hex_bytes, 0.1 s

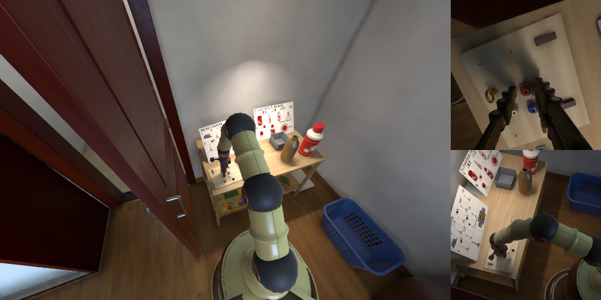R -9 959 645, 0 100 0, -9 0 100, 33. Camera 1001, 0 74 68, 100 0 0

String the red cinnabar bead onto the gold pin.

7FA80380E800800800C0B
